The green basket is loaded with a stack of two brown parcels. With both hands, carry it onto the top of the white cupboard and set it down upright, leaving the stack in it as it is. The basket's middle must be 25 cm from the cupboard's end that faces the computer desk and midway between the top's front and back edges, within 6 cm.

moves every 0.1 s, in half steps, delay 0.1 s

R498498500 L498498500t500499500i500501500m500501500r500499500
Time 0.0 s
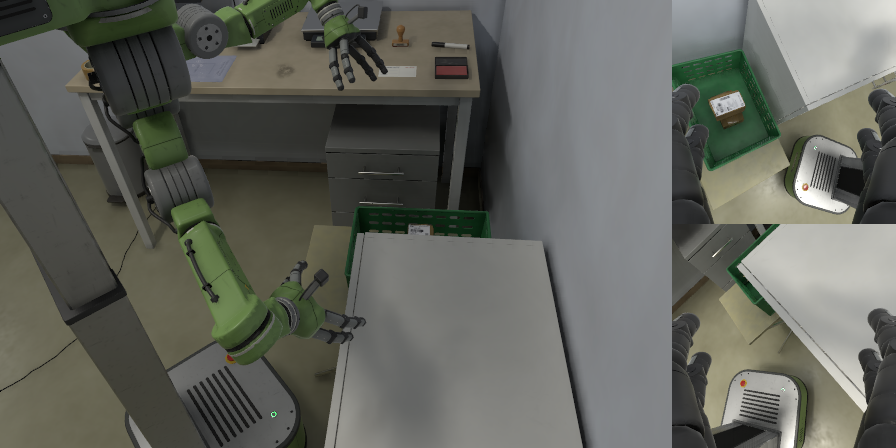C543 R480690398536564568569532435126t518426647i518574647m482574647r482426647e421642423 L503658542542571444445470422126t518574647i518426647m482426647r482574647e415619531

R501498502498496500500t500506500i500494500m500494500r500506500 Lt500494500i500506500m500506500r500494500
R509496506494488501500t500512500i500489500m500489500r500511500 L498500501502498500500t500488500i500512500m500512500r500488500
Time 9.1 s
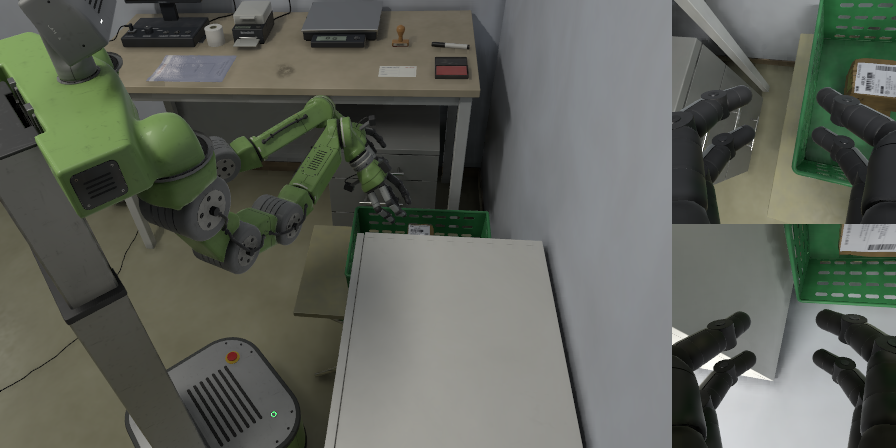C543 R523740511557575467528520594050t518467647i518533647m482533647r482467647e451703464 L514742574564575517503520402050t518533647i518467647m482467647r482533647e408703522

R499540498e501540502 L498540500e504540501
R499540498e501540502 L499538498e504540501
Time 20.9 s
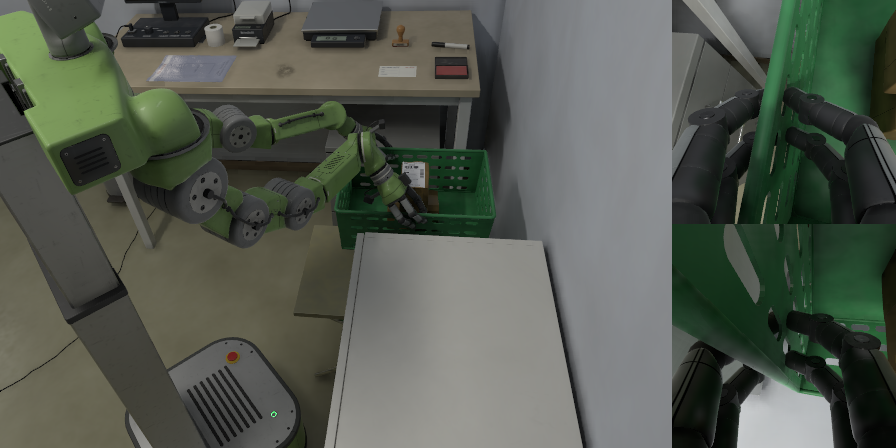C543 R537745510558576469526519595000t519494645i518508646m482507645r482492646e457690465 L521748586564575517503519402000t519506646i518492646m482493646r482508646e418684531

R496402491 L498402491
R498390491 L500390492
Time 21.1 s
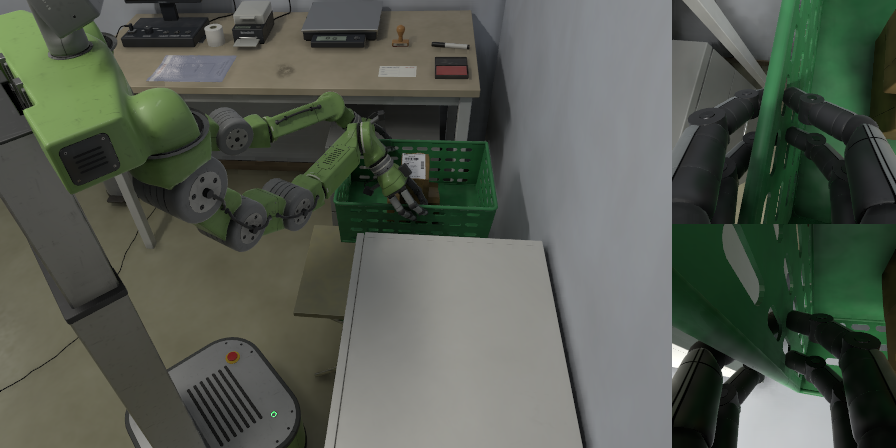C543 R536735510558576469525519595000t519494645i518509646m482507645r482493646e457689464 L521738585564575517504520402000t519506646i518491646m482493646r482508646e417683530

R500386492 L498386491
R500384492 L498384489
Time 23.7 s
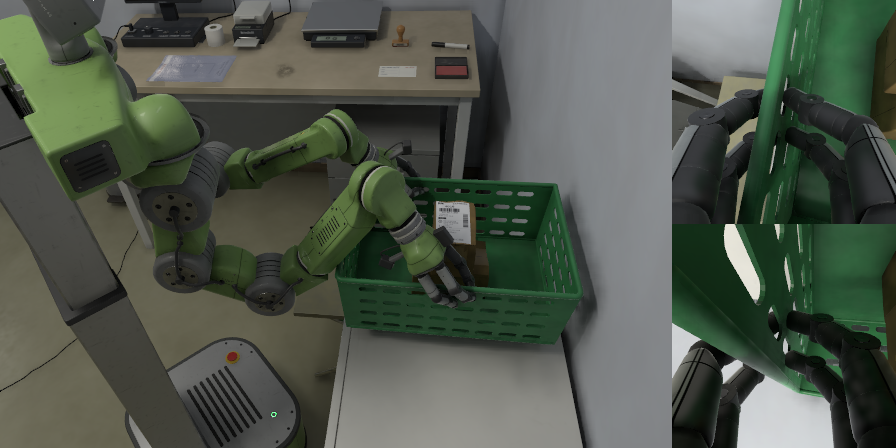C543 R541691393557576468528519594000t519494645i518509646m482507645r482493646e452699415 L528694469564575517501521402000t518506646i518491646m482493646r482508646e419675479

R497540444 L497542444
R497546470 L497546470
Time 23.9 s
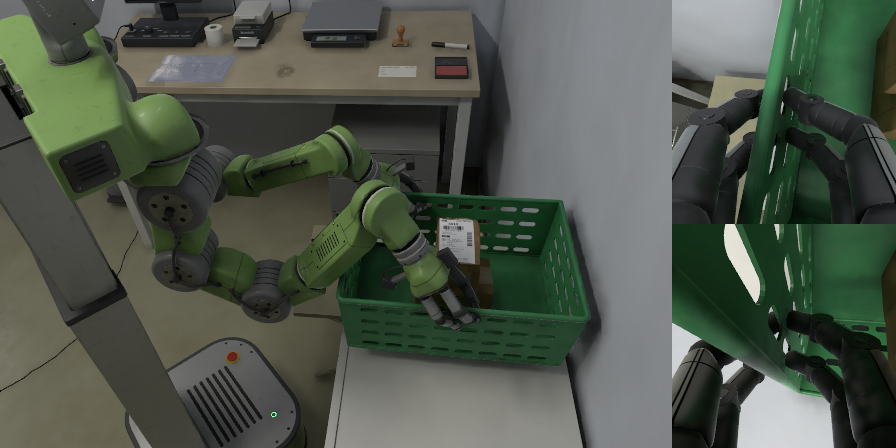C543 R542696386557576468528519594000t519494645i518508646m482507645r482493646e450701413 L528698462564575517501521402000t518506646i518491646m482493646r482508646e419676476

R497538487 L497538487
R495528495 L495528495
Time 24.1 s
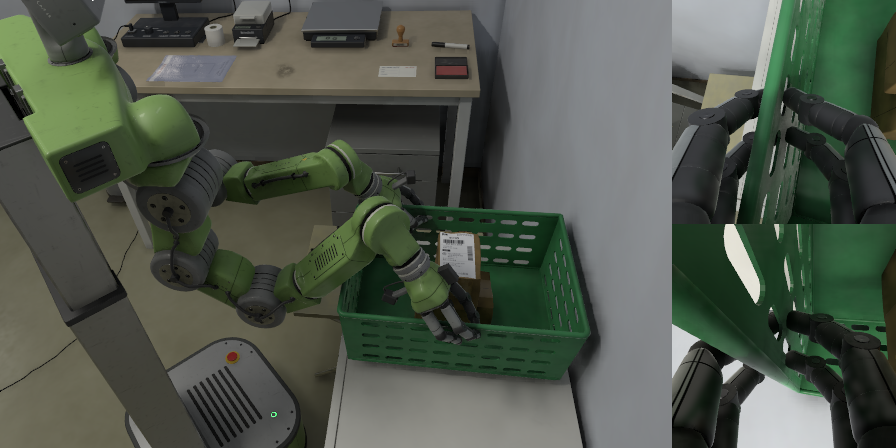C543 R542701385557576467528519594000t519494645i518509646m482507645r482493646e448703413 L528703460564575516501520402000t518506646i518491646m482493646r482508646e418678475

R494520499 L494520499
R496514499 L494514499
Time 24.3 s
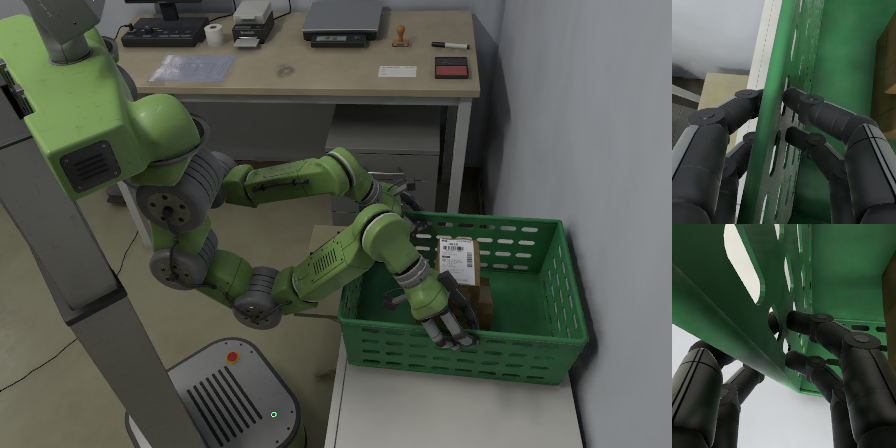C543 R542704384557576467528519594000t519494645i518509646m482507645r482493646e446705413 L528706460564575516501520402000t518506646i518491646m482493646r482508646e418679475

R496510499 L496510501
R496504501 L496508501
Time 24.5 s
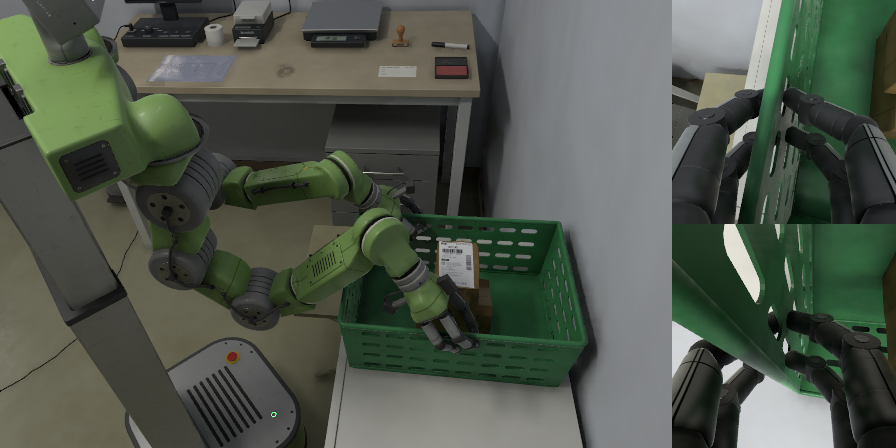C543 R542705384557575467529519594000t519494645i518509646m482507645r482492646e446705413 L528707460564575516501520402000t518506646i518491646m482493646r482508646e417679475

R496504501
Lt500471482i500547457m500544461r500457467
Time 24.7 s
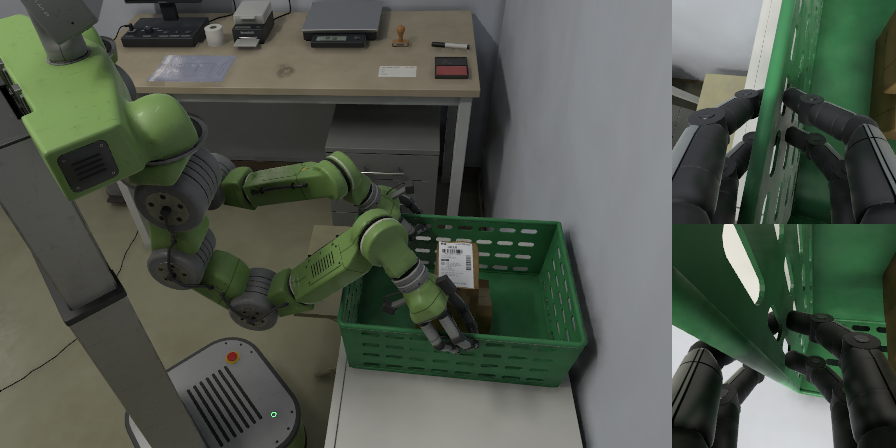C543 R541705384557575467529519594000t519494645i518509646m482507645r482492646e446705413 L528707460565575516501520402000t518506646i518492646m482493646r482508646e417679475

hold
R498506501t499529479i500459470m500461472r500542465 L498508501500500502500t500474484i500544462m500542466r500460471
R498504501t500514492i500479490m500480490r500522488 Lt500487494i500524487m500522488r500480490
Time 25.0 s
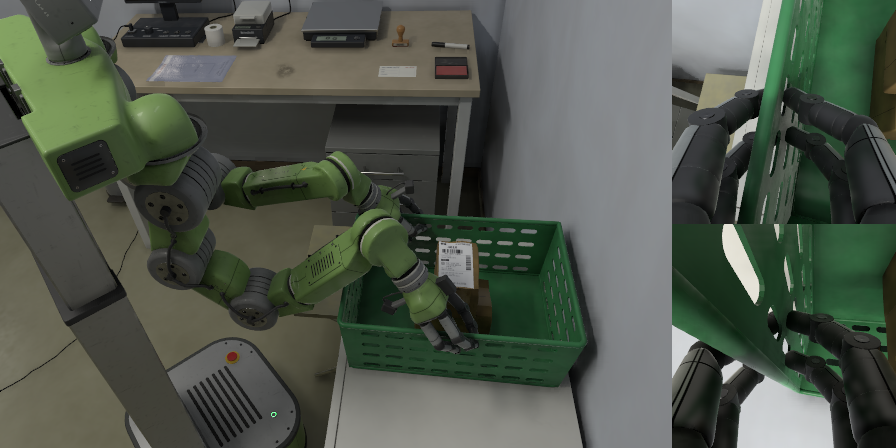C543 R541705384557575467529519594000t518494645i518508646m482507645r482492646e446705413 L528707460564575515501519402000t518506646i518492646m482493646r482508646e417679476

R500502502t501500500i500500501m500500501r500501500 L498504501t499500500i500500501m500501500r500500501
R500500500t500499500i500501500m500501500r500499500 L498502501t500501500i500499500m500499500r500501500
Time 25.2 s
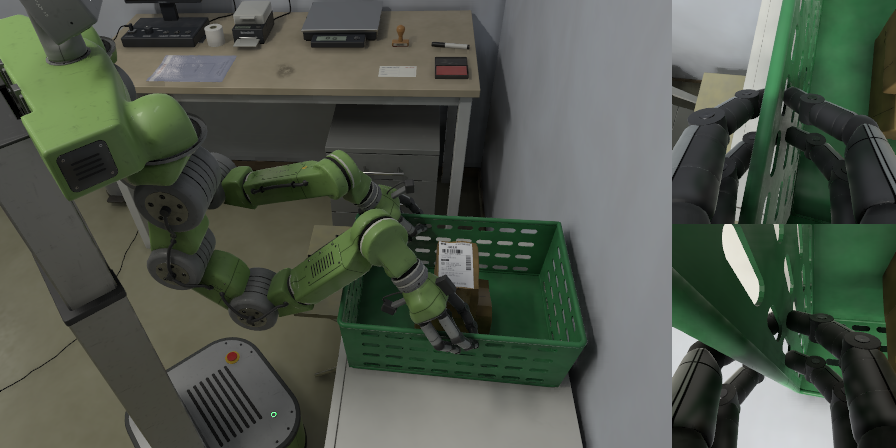C543 R541705384557575467529519594000t519493646i518509646m482507646r482491647e446705413 L528707460564575515501519402000t518507646i518491647m482492646r482509646e417679476

R498500500t500499500i500502500m500502500r500499500 Lt500501500i500499500m500499500r500501500
R498500500t500499499i500502499m500502499r500499499 Lt500501499i500499499m500499499r500501499
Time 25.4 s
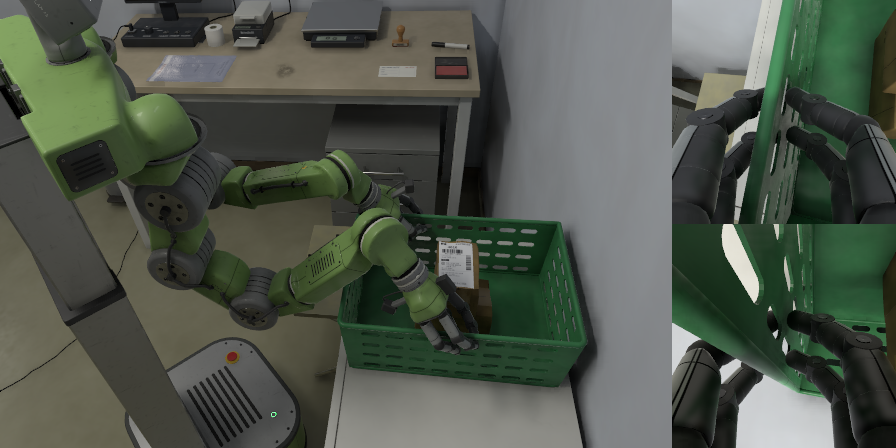C543 R541705384557575467529520594004t519491646i518511646m482509646r482490647e446705413 L528707460564575515501520402003t518508647i518489647m482491647r482510647e418679476

Rt500497499i500503499m500503499r500497499 L498502501t500503499i500497499m500497499r500503499
Rt500489500i500510500m500511500r500490499 Lt500511500i500490500m500490500r500510500
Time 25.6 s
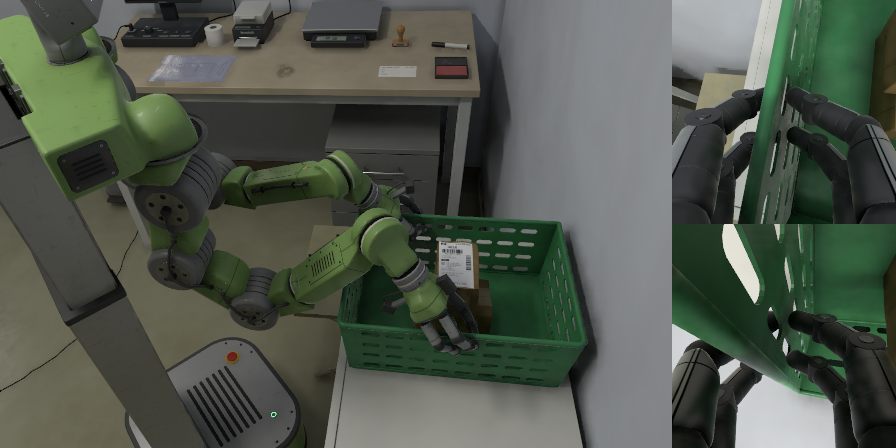C543 R542705384557575467529520594006t519490645i518512646m482510645r482489646e446705413 L528707460564575516501520402005t518509646i518488647m482490646r482511646e418679476

R498496501t500484501i500516500m500517501r500485500 Lt500518500i500485500m500484500r500518500
Rt500482501i500518501m500519501r500482501 L496496501t500519500i500483500m500482500r500519500
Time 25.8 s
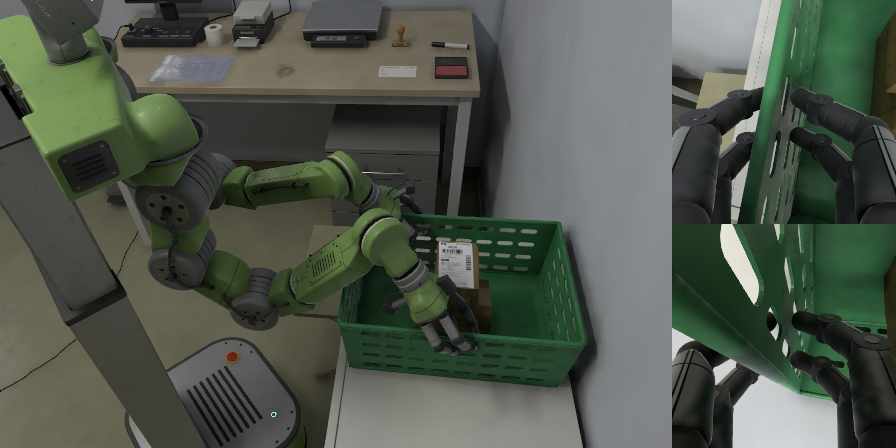C543 R542705384557575466529520594022t519481646i518519646m482518646r482482646e446705413 L528707460564575516501520402022t518519646i518481647m482483646r482519646e417679476

R498494501t500482501i500518501m500519501r500481501 L496492499t500518500i500482500m500481500r500519500
R494488501t500487500i500513500m500514500r500486500 L494488501t500513501i500486500m500485501
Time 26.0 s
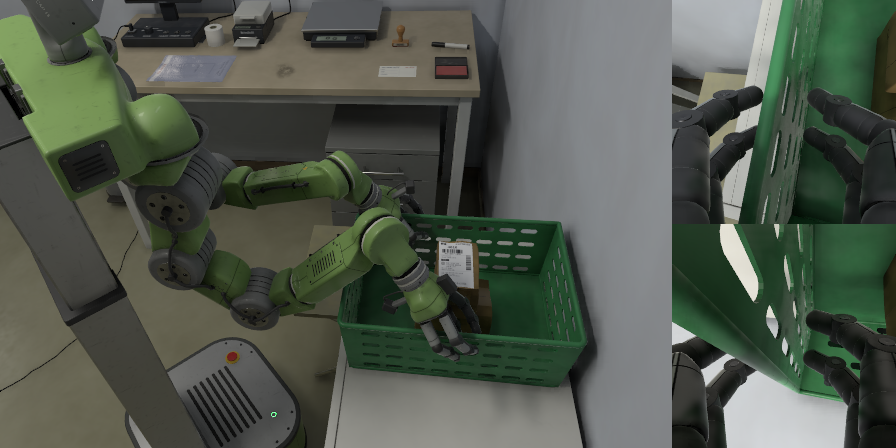C543 R542704384557575466529520594044t519470647i518530647m482529647r482471647e446705413 L528707460564575516501520402044t518530646i518471647m482472646r482530646e417679476

R490480500t500492500i500508500 L491480502
R483458502 L483458502t500503500m500495500
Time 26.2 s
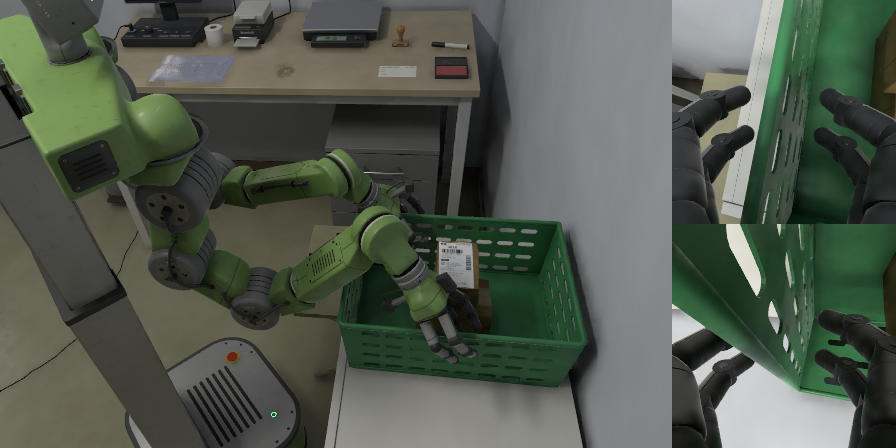C543 R541703384557575467529520594057t519463647i518537647m482537647r482464647e446704413 L527705460564575516501520402058t518537647i518464647m482464647r482536646e417679476

R474434504e519480497 L473436502
R462418505r500499500e523476497 L462418505
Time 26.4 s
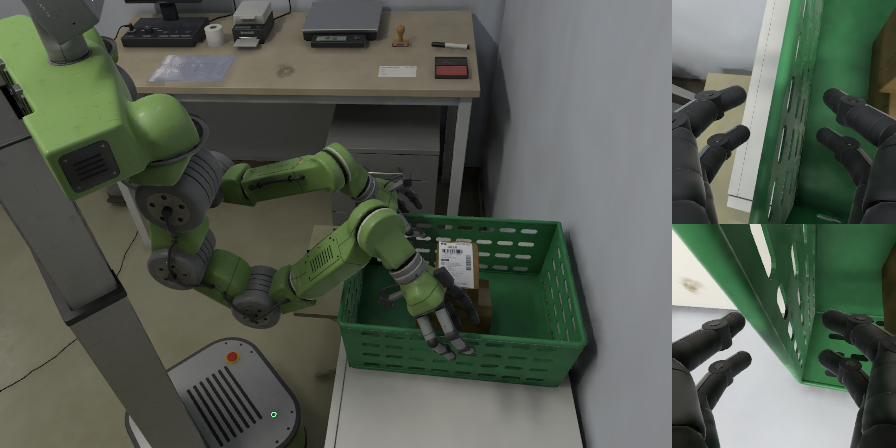C543 R539696385557575466529520594059t519462647i518538647m482538646r482463647e448702413 L525698460564575516501520402060t518538647i518462647m482462647r482537646e416677476

R453412505 L453412507
R445416507 L445416507
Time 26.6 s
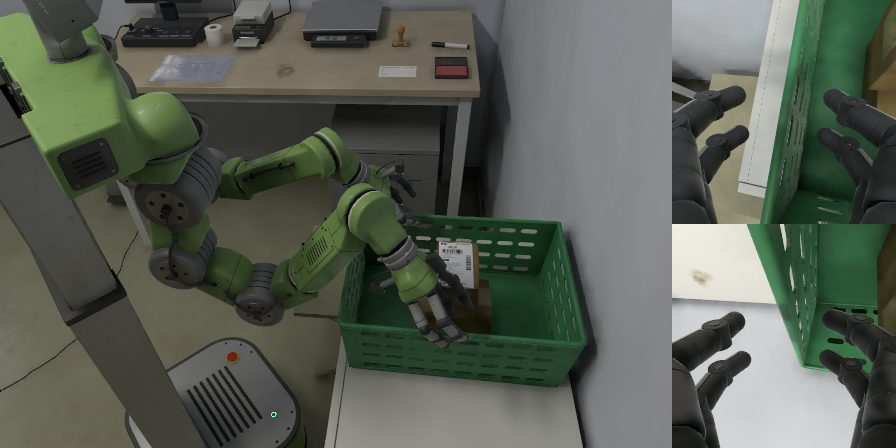C543 R534687385557575466529520594059t519462647i518538647m482538646r482462647e449699413 L520689461564575516501520402060t518538646i518462647m482462647r482537646e414675476

R440424508 L440424508
R449440506 L449440508
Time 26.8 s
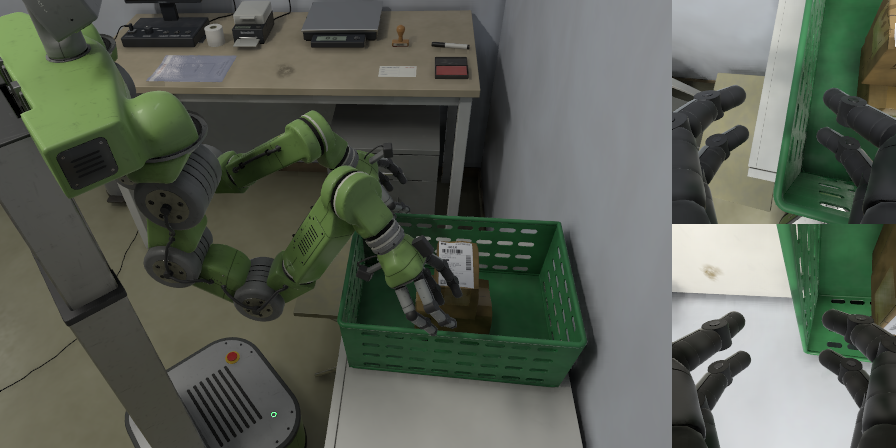C543 R528679386557575466529520594059t519462647i518538647m482538646r482462647e448695413 L514681462565575516501520402060t518538646i518462647m482462647r482537646e411673476

R462460503 L462460505
R479480501 L479482501
